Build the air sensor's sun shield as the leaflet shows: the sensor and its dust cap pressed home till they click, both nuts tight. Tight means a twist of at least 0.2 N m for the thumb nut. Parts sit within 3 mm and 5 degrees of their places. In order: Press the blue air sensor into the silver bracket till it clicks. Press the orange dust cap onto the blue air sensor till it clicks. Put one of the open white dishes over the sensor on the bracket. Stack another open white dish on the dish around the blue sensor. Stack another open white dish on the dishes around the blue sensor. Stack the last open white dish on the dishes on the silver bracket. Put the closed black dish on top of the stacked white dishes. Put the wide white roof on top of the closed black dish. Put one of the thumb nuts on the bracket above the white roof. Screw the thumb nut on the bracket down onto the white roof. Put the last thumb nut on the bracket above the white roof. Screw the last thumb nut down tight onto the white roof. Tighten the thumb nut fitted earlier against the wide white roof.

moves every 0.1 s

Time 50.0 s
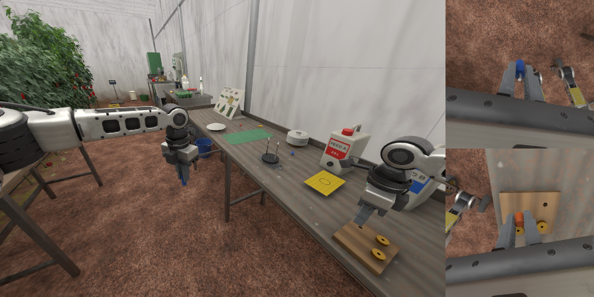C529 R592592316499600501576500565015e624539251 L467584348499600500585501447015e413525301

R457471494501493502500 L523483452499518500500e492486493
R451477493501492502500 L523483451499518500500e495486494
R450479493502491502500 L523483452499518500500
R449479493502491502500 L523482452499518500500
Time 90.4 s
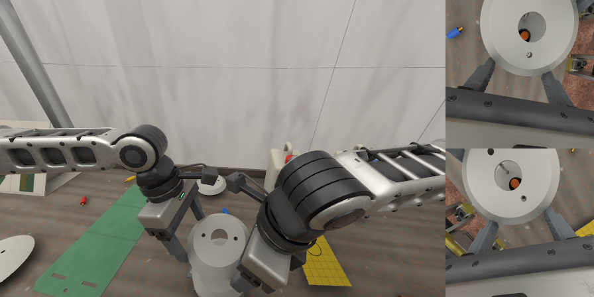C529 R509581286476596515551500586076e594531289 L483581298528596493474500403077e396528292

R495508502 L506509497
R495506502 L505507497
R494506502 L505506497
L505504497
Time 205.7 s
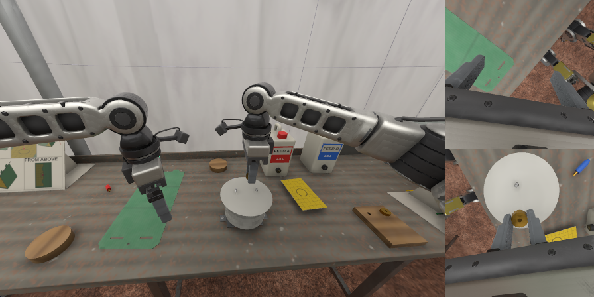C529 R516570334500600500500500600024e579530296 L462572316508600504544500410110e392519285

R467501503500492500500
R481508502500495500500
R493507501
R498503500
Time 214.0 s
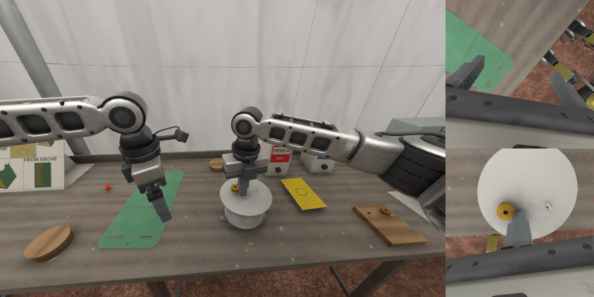C529 R512583330501600500597499525000e576535298 L462572316508600504544500410110e391519286

R481500498500486501500
R483499502501486501500
R486499508500486500500
R488499514501487501500
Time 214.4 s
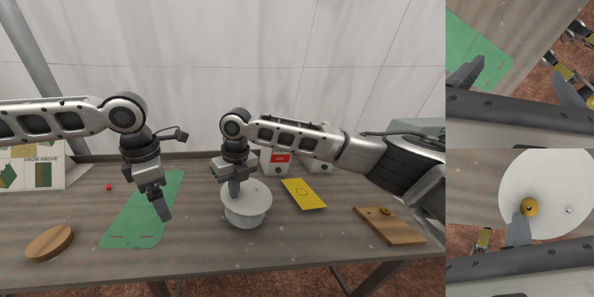C529 R506583329501600499590500545000e570535299 L462572316508600504544500410110e391519286

R492499517501487500500
R496499516501487500500
R501499516501487500500
R508499517501487500500
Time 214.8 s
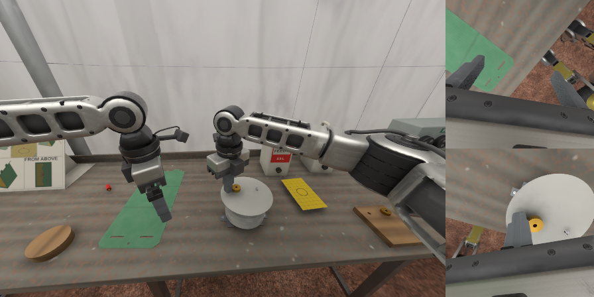C529 R503583335499600499579501561000e566535300 L462572316508600504544500410110e392519286

R514499516501487499500
R516499511501487499500e506494499
R517499505501487499500
R517500499500486499500
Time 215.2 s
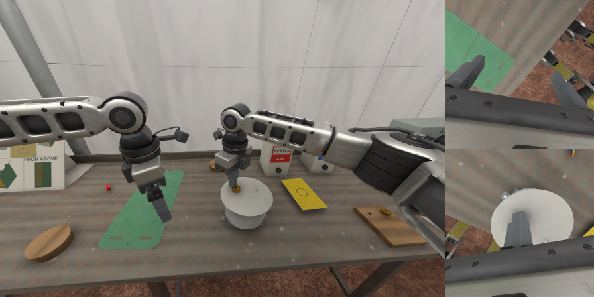C529 R507583340499600501566500575000e568534299 L462572316508600504544500410110e392519285

R518500493499486499500
R515500488499486499500
R509499486499486499500
R506499486499487499500
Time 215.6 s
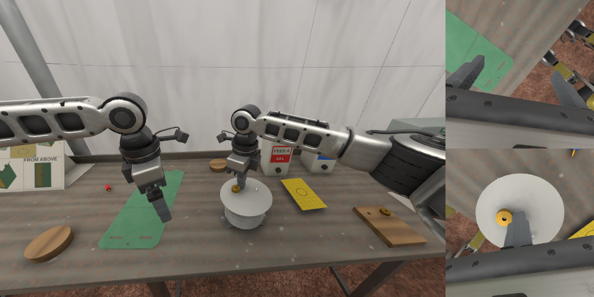C529 R514583337500600501550499587000e574534298 L462572316508600504544500410110e391519285

R505499488499491500500
R504499493
R504500499
hold
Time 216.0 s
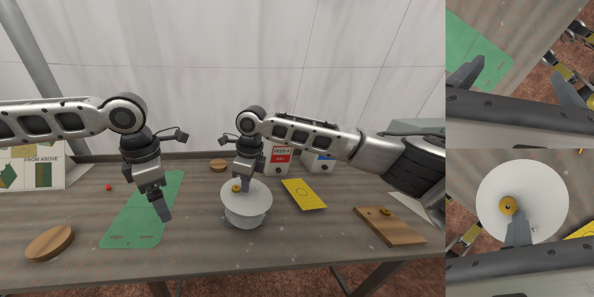C529 R516583334500600501543499590000e577535297 L462572316508600504544500410110e392519285

hold
hold
hold
hold
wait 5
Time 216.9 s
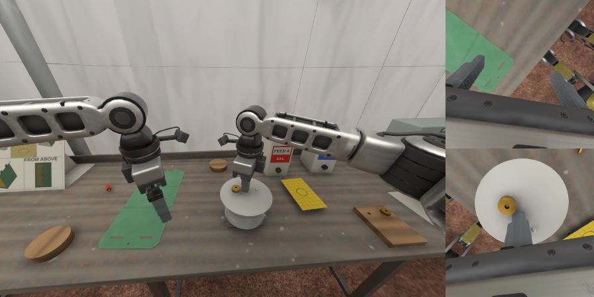C529 R516583334500600500543500590000e577535297 L462572316508600504544500410110e392519285

hold
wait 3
R500498500
R501487500
R505476500500501500540
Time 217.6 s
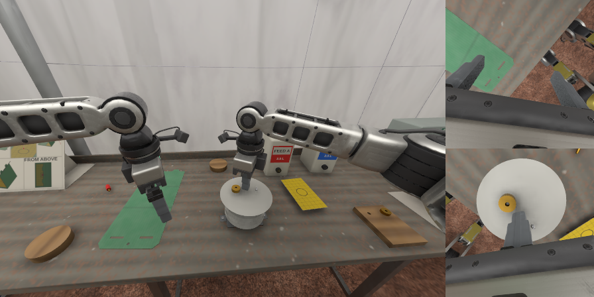C529 R516579334500600500543499590000e577534297 L462572316508600504544500410110e392519285

R522479500500503500540
R541489500500506500539
R553501501499508500500e538500483
R554508500499508500500
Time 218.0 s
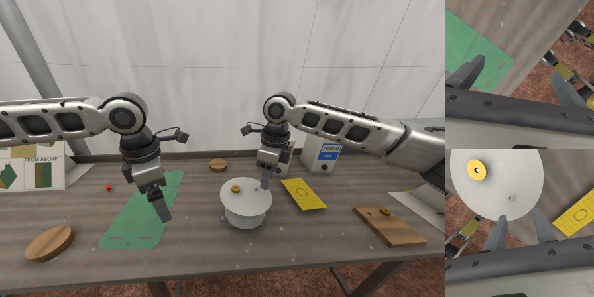C529 R534576334500600500551500586041e588532292 L462572316508600504544500410110e391520285

R554511500500508500500
R554511500500508500500
R555510500500508500500
R554510500500508500500
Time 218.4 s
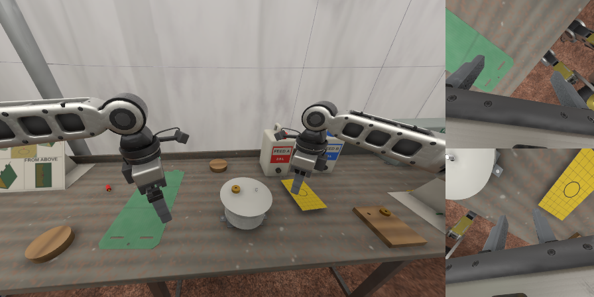C529 R557581334500600500561500579041e603535282 L462573316508600504544500410110e391519285

R554510501500508499500e524502476
R554510501500508499500e522502476
R554510500500508500500e519503478
R554511500500508500500e517503478
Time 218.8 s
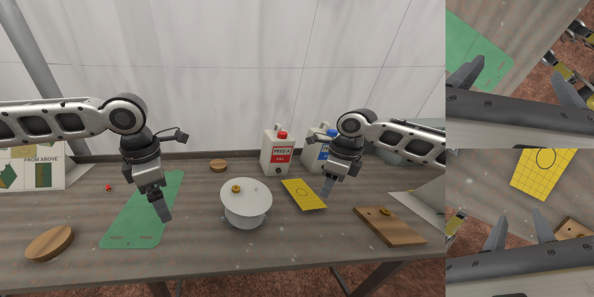C529 R581585334500600500570500571041e613537272 L462572316508600504544500410110e391519285

R554511500500508500500
R554510500500508500500
R554510500500508499500
R554510500500508499500
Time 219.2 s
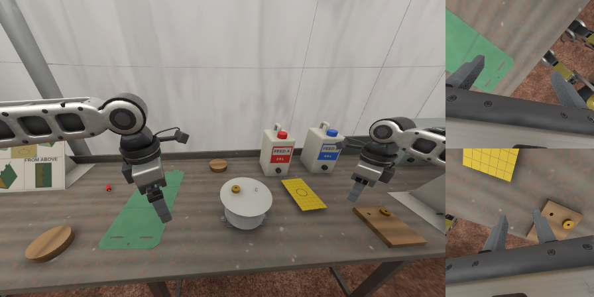C529 R604590334500600500578500563041e618538264 L462573316508600504544500410110e391519285

R554510501500508500500
R554510500500508500500
R552510500500508499500
R548509500500507499500e498500504
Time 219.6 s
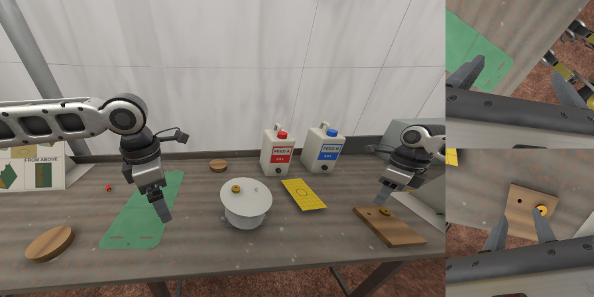C529 R627594334500600500585500553041e619540262 L462573316508600504544500410110e391519285

R538508501500505500500e496500505
R527506500501504500500e498501505
R514503500e499501501
R504500501500501499500e499499501
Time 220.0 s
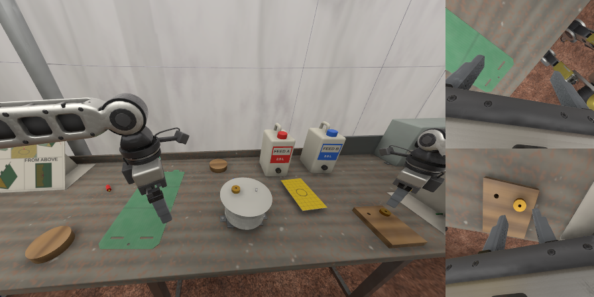C529 R637596334500600500587500549041e618541264 L462573316508600504544500410110e391520285

hold
hold
R500510500
R500521500
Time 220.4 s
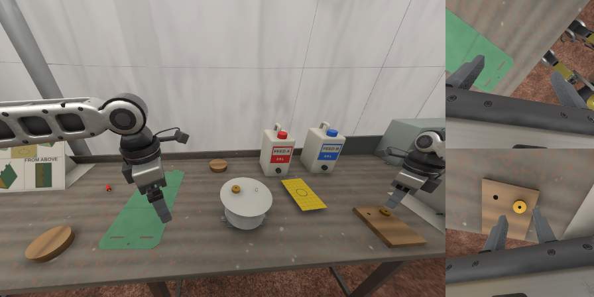C529 R637599334500600500587500548041e618541264 L462573316508600504544500410110e392519286

R500525501
R500522501
R500520500
R500517500
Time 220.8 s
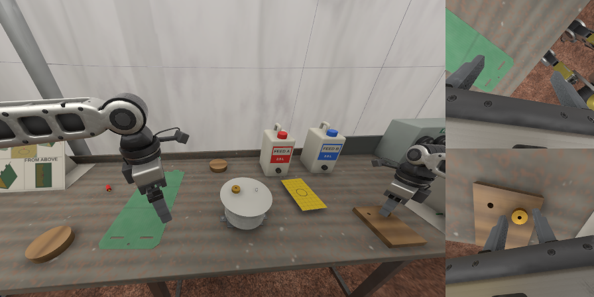C529 R637608334500600500587500548041e617544265 L462573316508600504544500410110e391519285

R500510500
hold
hold
R500500500500500500460
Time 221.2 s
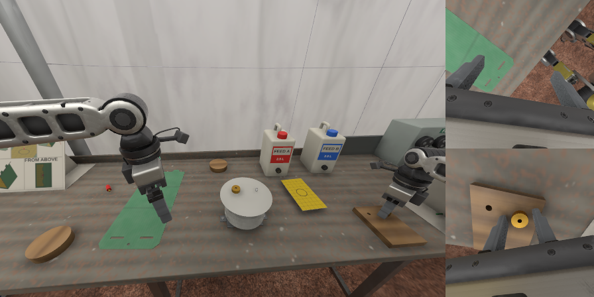C529 R637610334500600500587500549041e617546265 L462573316508600504544500410110e392519285

hold
hold
hold
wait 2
R500486500
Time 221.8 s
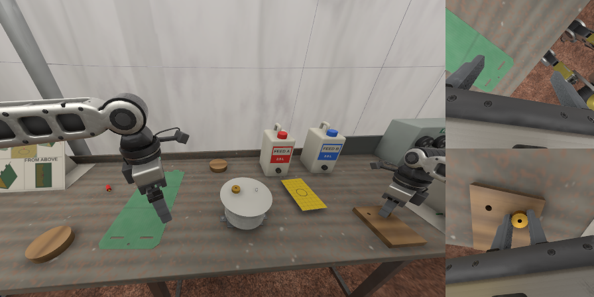C529 R637610334500600500587500549025e617546265 L462573316508600504544500410110e391519285

R498471500
R490460500500497500500
R479458500500494500500
R464468500500490500500e505486493
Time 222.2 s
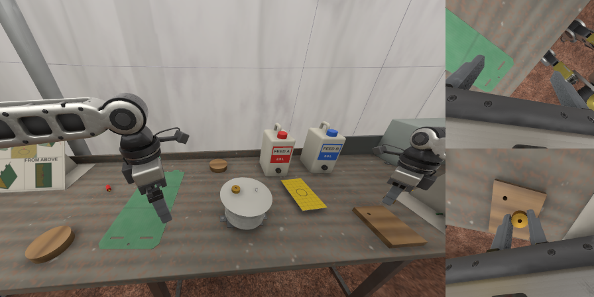C529 R630593334501600500584499554025e618541263 L462573316508600504544500410110e391519285

R452480500500486500500
R447486500499484501500
R446487501500484501500
R445488500500485500500
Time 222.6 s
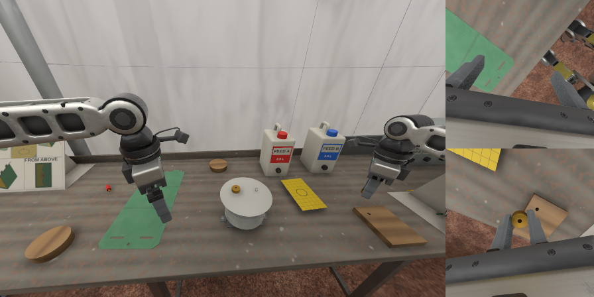C529 R608587334500600500570499572025e619538263 L462573316508600504544500410110e391519285

R445488500500485500500
R446488500499484501500e491494515 Le500501500
R446488501499484501500
R446487501500485500500
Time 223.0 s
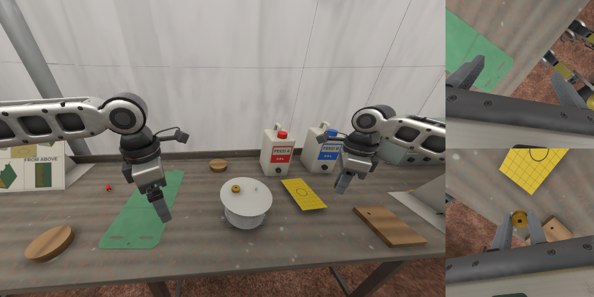C529 R584582335500600500551500586025e615536269 L462572316508600504544500410110e392519285

R446487500500485500500
R446487500500484501500
R446488501500484501500
R446488501500485500500e475490524
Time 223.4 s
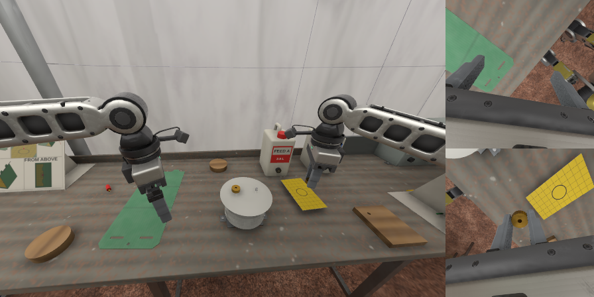C529 R561576335500600500530500595025e607534278 L462572316508600504544500410110e391519285

R446488500500485500500
R446487500500484500500
R447488500500484500500
R448488501500485500500
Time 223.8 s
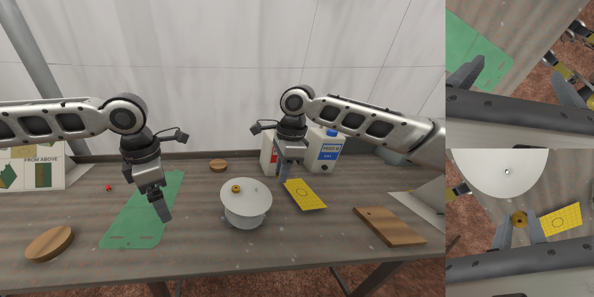C529 R538571335501600500507500600025e594531289 L462572316508600504544500410110e392519285

R451491501500487501500
R465500500500490501500
R480507500500494500500
R493507500
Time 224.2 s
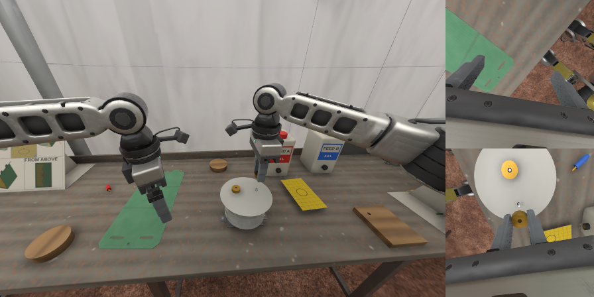C529 R525571335501600500494500600025e583530295 L462572316508600504544500410110e391519285

R498503500
hold
hold
R501509500
R501518500e505506498
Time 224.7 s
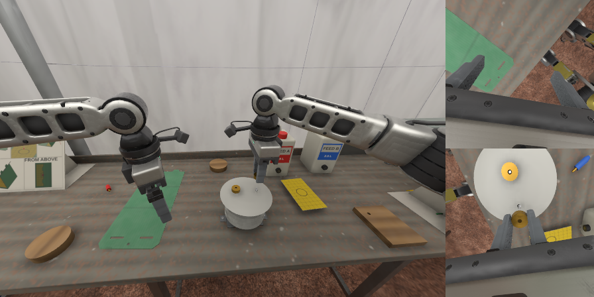C529 R525573335500600500494500600025e583531295 L462572316508600504544500410110e392519285

R501520500
R500515500
R500511500
R500507500
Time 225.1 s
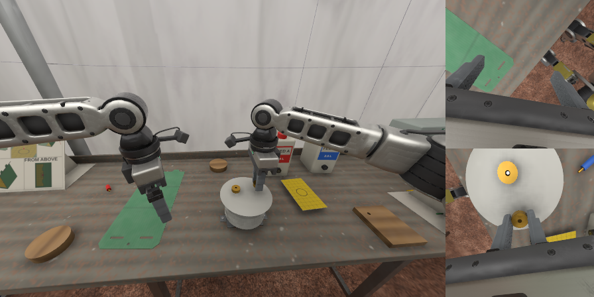C529 R525580335501600500494500600025e583534295 L462572316508600504544500410110e392519285

R500506500
R500506500
hold
hold
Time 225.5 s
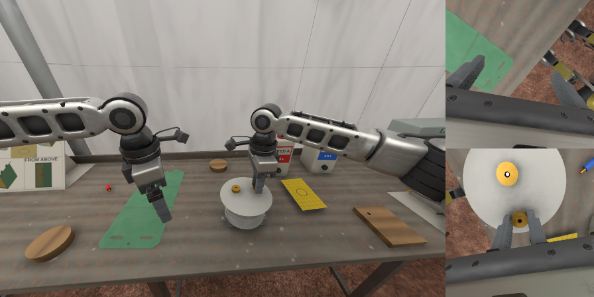C529 R525582335500600500494500600025e584535295 L462572316508600504544500410110e392519285

R500501500500524500500
R500501500500549500500
R500501500501559500500e500497500
R500501500501561500500
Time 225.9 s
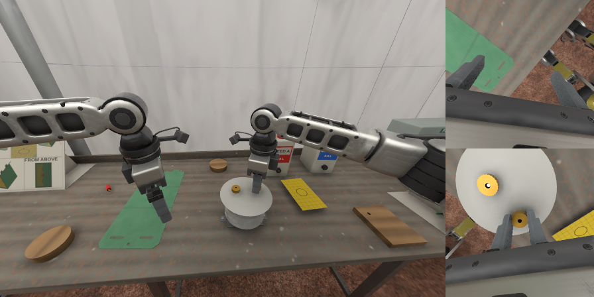C529 R525582335500600500549500587025e584535295 L462572316508600504544500410110e392519285

R500501500500561500500
R500501500500560500500
R500501500501560500500e500498500
R499501500500560500500
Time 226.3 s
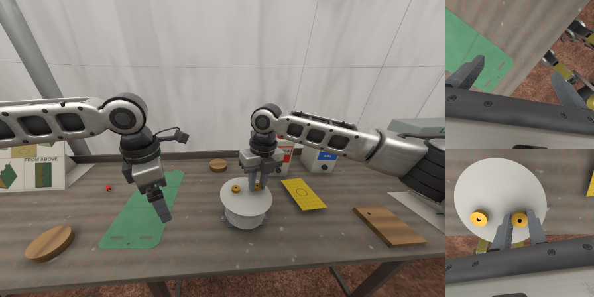C529 R525582335500600500599500517025e584534295 L462572316508600504544500410110e391519285

R499501500500560500500
R499501501500560500500
R499501501500561500500e500500500
R499501501501561500500
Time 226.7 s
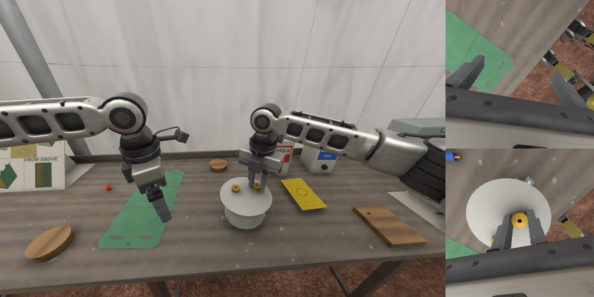C529 R525582335500600500575500434025e583535295 L462573316508600504544500410110e391520286

R499501501501560500500e500498500
R499501501500556500510
R499501501501536500508
hold
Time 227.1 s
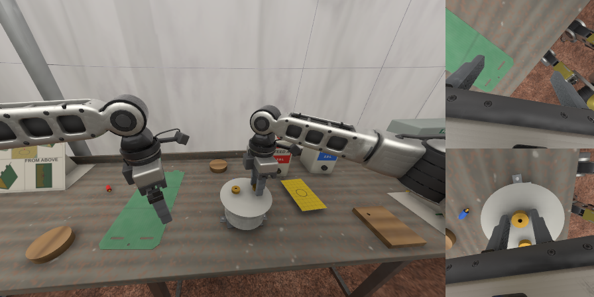C529 R525583335500600500510500401035e583535295 L462573316508600504544500410110e391520285

R500500500500502500500
R503500500
R514501501
R525501502
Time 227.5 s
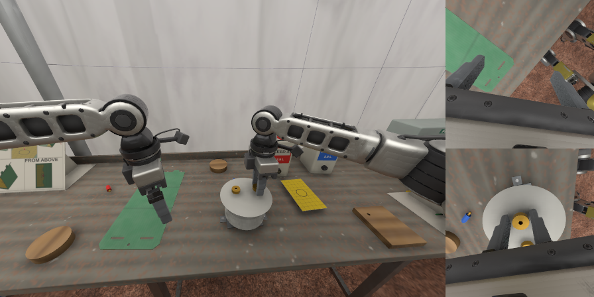C529 R527583336501600500508500400033e585536294 L462573316508600504544500410110e392520285

R520501502
R508500501500500500467
R500500500
hold
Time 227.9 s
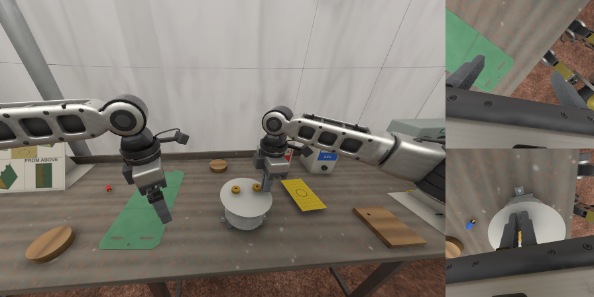C529 R532584336500600500508500400000e589536292 L462573316508600504544500410110e392520285

hold
hold
R496500500
R492500498500499500500
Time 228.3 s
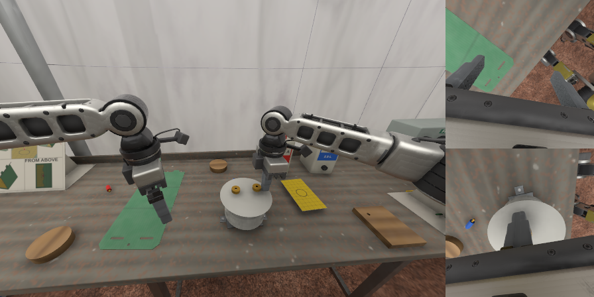C529 R531584336500600500509500400000e588536292 L462573316508600504544500410110e391520285

R493500493500494500500
R496500488500489500500e505497497
R491500486500487501500
R486500489500487501500
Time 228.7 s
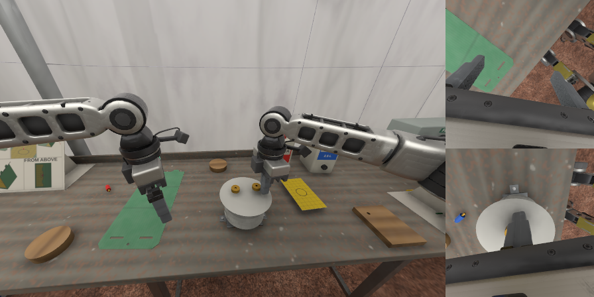C529 R529583332501600500522500403000e588535292 L462572316508600504544500410110e391520286

R481500493500486501500
R481500497500486501500
R484500503500486501500
R485500509501486501500
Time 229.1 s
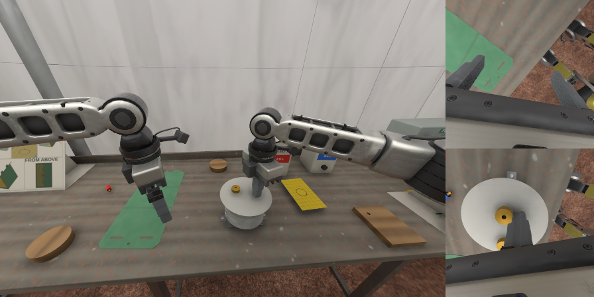C529 R523583330501600499542499409000e585535294 L462572316508600504544500410110e391520286

R487500514501487501500
R492499517501487500500
R498499516501487500500
R502499517501487500500
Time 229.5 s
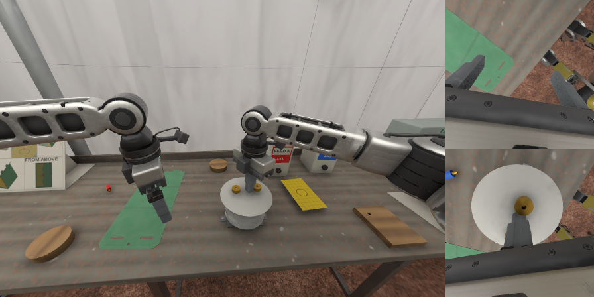C529 R519583335500600499559499419000e580535296 L462573316508600504544500410110e392520286

R508500517501487500500
R514500514501487500500
R516500509501487500500
R516500506500487499500
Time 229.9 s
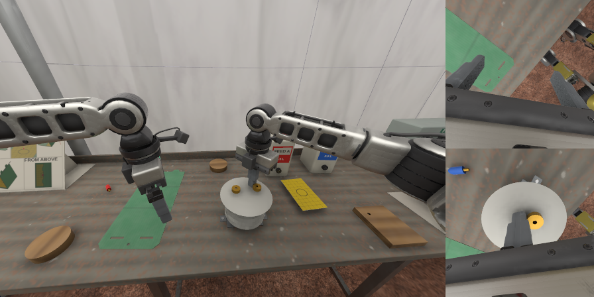C529 R523583341499600501573501432000e580535296 L462573316508600504544500410110e392519285

R518500500500487498500
R519500493499486499500
R514499488499486500500
R510499487499486499500e513498494
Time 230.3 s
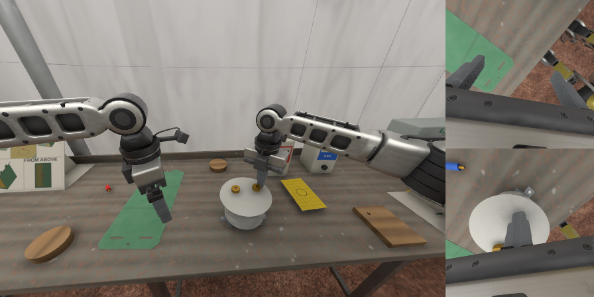C529 R529583339500600501585501447000e585536294 L462573316508600504544500410110e391520285

R504500485500486499500e509497496
R498500483499486500500e509498495
R493500482499486501500
R490500486499486500500
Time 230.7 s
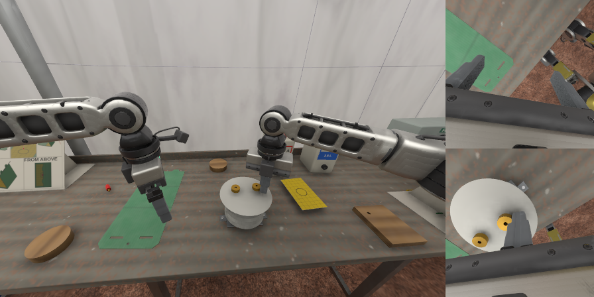C529 R529583332501600500593499464000e588534292 L462572316508600504544500410110e391519285

R487500490500487500500
R483500494500486501500
R479500499500486502500
R480500506500486501500
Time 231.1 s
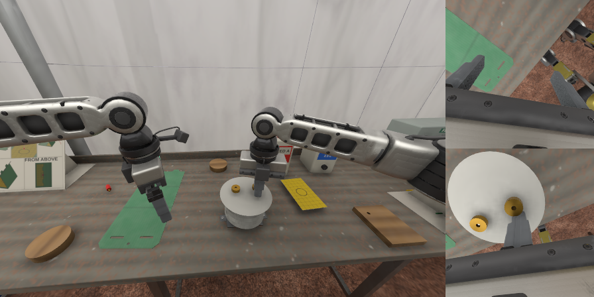C529 R524583330501600499599499483000e586535294 L462572316508600504544500410110e392519286

R486500510501487501500
R490499513501487501500
R495499517501487501500
R500499519501487500500
